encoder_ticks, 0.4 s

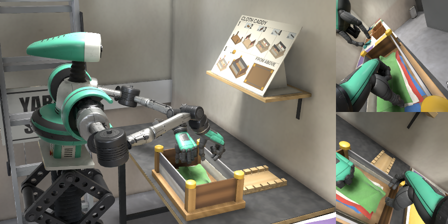R joints 97 96 -82 119 -97 63 -153, 451 -381 1002, -6 9 -99, 100 0 -6, 31, tips 15 24 124, 23 69 125, 6 70 125, -10 40 66, -22 39 60. L joints 80 5 -84 81 85 -51 -18, 424 -216 890, -2 -9 -100, -2 100 -9, 37, tips 15 12 123, 20 -36 72, 6 -43 74, -10 -40 66, -22 -39 61. Torso joints 243. Base. Camera -222 -1565 1660, 37 87 -34, 92 -39 2
3146,3137,1110,3401,947,2768,310,31,15,24,124,23,69,125,6,70,125,-10,40,66,-22,39,60,2956,2101,1091,2966,3017,1467,1842,37,15,12,123,20,-36,72,6,-43,74,-10,-40,66,-22,-39,61,243,0,0,2048

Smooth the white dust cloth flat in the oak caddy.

3146,3137,1110,3401,947,2768,310,31,15,24,124,24,70,125,6,70,126,-10,40,66,-21,39,60,2933,2124,1084,2981,3023,1466,1791,36,15,12,123,20,-35,72,6,-43,74,-10,-40,66,-22,-39,61,243,0,0,2048
